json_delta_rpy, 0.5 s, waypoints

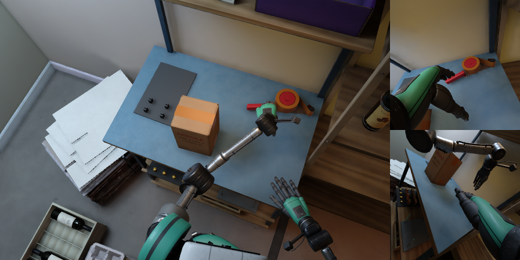R 415 -46 127, 19 31 -93, 50 79 36, 28, tips 56 104 74, 26 141 101, 4 153 102, -17 142 102, -40 123 85. L 679 155 197, 11 -18 -98, -84 -55 1, 96, tips 15 12 123, 21 -104 125, 4 -106 125, -12 -107 122, -28 -104 102. Base. Camera 82 19 1448, 29 28 -92, 56 -83 -8

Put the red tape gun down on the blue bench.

{"right": {"position": {"x": -1.9, "y": -0.1, "z": 0.9}, "rotation": {"roll": 0.0, "pitch": -0.2, "yaw": 0.0}, "thumb": {"thumb_x": 0.0, "thumb_y": -0.4, "thumb_z": 0.3}, "index": {"index_x": 0.6, "index_y": 3.0, "index_z": -4.0}, "middle": {"middle_x": 0.7, "middle_y": -0.6, "middle_z": 0.4}, "ring": {"ring_x": -0.3, "ring_y": 3.1, "ring_z": -4.1}, "little": {"little_x": 0.0, "little_y": -0.1, "little_z": 0.1}}, "left": {"position": {"x": -1.9, "y": 0.3, "z": 1.2}, "rotation": {"roll": 0.0, "pitch": -0.1, "yaw": 0.0}, "thumb": {"thumb_x": 0.1, "thumb_y": -0.2, "thumb_z": 0.2}, "index": {"index_x": 0.0, "index_y": -1.6, "index_z": -0.6}, "middle": {"middle_x": 0.1, "middle_y": 0.1, "middle_z": -0.1}, "ring": {"ring_x": 0.1, "ring_y": 0.0, "ring_z": 0.0}, "little": {"little_x": -0.1, "little_y": -0.8, "little_z": -0.2}}, "base": {"forward": -1.4, "left": -0.6, "turn_left": 0.0}}
